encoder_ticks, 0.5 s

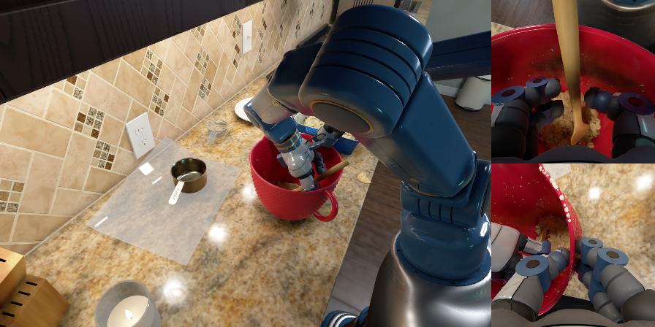R joints -68 65 0 71 25 49 65, 166 430 1058, -31 41 -86, 92 -9 -38, 1, tips 0 -13 116, 15 11 120, -15 12 120. L joints -12 -36 -82 127 -21 70 -38, 66 399 1024, 19 -57 -80, -94 -34 2, 23, tips 0 24 108, 15 -22 109, -16 -22 109. Torso joints 213. Camera -435 306 1491, 65 37 -66, 50 -86 1
1269,2785,2048,2852,2335,2611,2782,1,0,-13,116,15,11,120,-15,12,120,1909,1638,1116,3492,1812,2849,1621,23,0,24,108,15,-22,109,-16,-22,109,213

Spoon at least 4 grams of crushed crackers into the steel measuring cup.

1270,2785,2049,2851,2335,2612,2782,0,0,-6,113,15,9,119,-15,7,118,1870,1607,1060,3462,1850,2881,1624,24,0,24,108,15,-22,109,-16,-22,109,213
